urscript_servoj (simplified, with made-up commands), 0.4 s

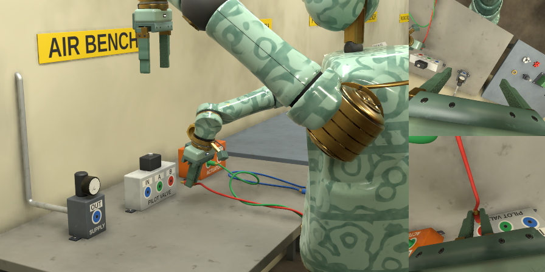R joints 82 63 -94 96 -135 75 -147, 527 -394 917, 30 -9 -95, 25 97 -2, 14. L joints 136 -1 -105 54 -94 128 -171, 482 -4 1304, 0 0 -100, 0 100 0, 110. Torso joints 359. Base. Camera 7 1237 1434, 27 -94 -22, -96 -28 -1
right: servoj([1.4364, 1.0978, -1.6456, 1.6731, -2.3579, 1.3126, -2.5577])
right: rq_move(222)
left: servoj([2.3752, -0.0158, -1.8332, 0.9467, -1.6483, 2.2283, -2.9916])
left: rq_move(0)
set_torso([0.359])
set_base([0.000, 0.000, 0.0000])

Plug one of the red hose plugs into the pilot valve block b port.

right: servoj([1.4237, 1.0971, -1.6440, 1.6697, -2.3757, 1.2720, -2.5556])
right: rq_move(255)
set_base([0.000, 0.000, -0.0001])
